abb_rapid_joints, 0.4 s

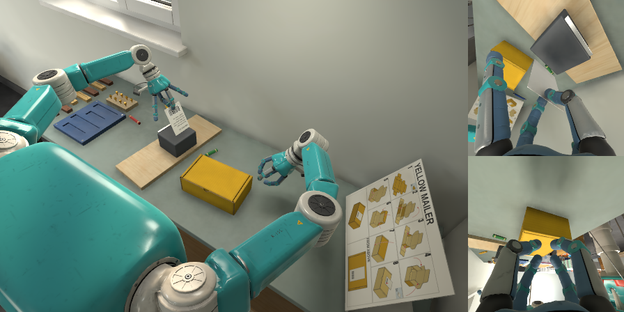R joints 74 37 -70 51 -59 84 40, 545 -160 947, -27 53 -80, -89 18 42, 24, tips 0 -19 123, 18 0 123, 0 18 123, -18 0 123. L joints 71 56 -56 66 108 -80 -73, 585 281 1023, 8 -48 -88, 10 88 -47, 0, tips 0 6 123, 83 0 118, 0 -3 124, -83 0 118. Torso joints 476. Base. Camera -54 -404 1699, 59 36 -72, 55 -83 3
T_ROB_R: MoveAbsJ [74.2,37.4,-70.0,51.1,-58.9,84.1,40.5], vmax, fine, tool0;
T_ROB_R: g_MoveTo 23.9;
T_ROB_R: Set_thumb [0.0,-18.8,123.4];
T_ROB_R: Set_index [18.3,0.0,123.1];
T_ROB_R: Set_middle [0.0,18.5,123.0];
T_ROB_R: Set_ring [-18.3,0.0,123.3];
T_ROB_L: MoveAbsJ [70.7,55.9,-56.2,66.0,107.5,-79.9,-72.7], vmax, fine, tool0;
T_ROB_L: g_MoveTo 0.0;
T_ROB_L: Set_thumb [0.0,6.1,123.0];
T_ROB_L: Set_index [83.4,0.0,118.5];
T_ROB_L: Set_middle [0.0,-3.0,123.5];
T_ROB_L: Set_ring [-83.4,0.0,118.5];
Set_torso [476.2];
Set_base [0.0,0.0,0.0];

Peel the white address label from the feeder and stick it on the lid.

T_ROB_R: g_MoveTo 24.3;
T_ROB_R: Set_thumb [0.0,-18.9,123.4];
T_ROB_R: Set_index [18.7,0.0,123.4];
T_ROB_R: Set_middle [0.0,19.1,123.2];
T_ROB_R: Set_ring [-18.6,0.0,123.4];
T_ROB_L: MoveAbsJ [71.0,55.8,-56.1,66.5,107.5,-80.2,-72.0], vmax, fine, tool0;
T_ROB_L: Set_thumb [0.0,-2.4,117.4];
T_ROB_L: Set_index [79.0,0.0,120.4];
T_ROB_L: Set_middle [0.0,10.8,114.4];
T_ROB_L: Set_ring [-79.0,0.0,120.3];
